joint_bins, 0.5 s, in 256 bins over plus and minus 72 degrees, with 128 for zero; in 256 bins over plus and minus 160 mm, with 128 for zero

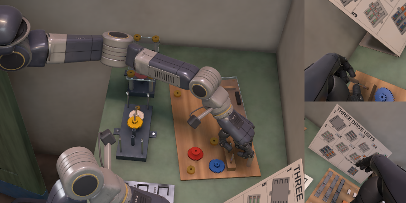R joints 43 84 -38 101 60 -116 34, 491 -240 305, 0 0 -100, 100 0 0, 96, tips 15 -12 123, 21 106 124, 4 106 125, -13 107 122, -28 104 102. L joints 21 73 -67 53 65 -56 -4, 704 101 78, 7 -4 -100, -86 50 -7, 8, tips 17 -31 106, 18 -63 108, 7 -44 74, -10 -40 66, -21 -39 59. Torso joints 545. Base. Camera 523 -634 1166, -5 64 -77, 100 9 1

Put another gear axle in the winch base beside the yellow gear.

128 128 128 128 128 128 128 255 128 128 128 128 128 128 128 128 128 128 128 128 128 128 128 128 125 125 127 128 133 128 19 128 128 128 128 128 128 128 128 128 128 128 128 128 128 128 128 128 128 128
